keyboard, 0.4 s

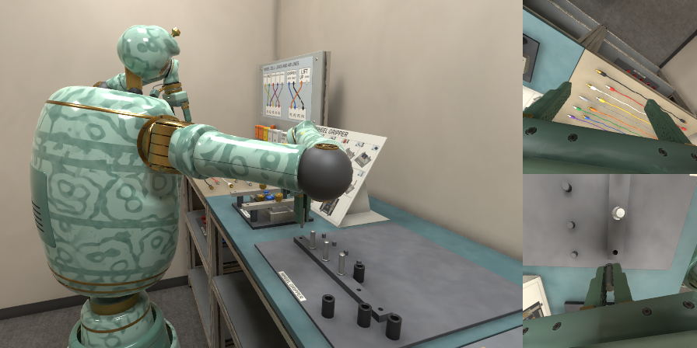R 108 315 811, 0 100 0, -82 0 -58, 11. L -305 114 1268, 16 98 13, -65 0 76, 110. Base. Camera 388, 0 24 97, 100 0 0

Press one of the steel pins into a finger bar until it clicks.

R> d17 r23 w82 x10
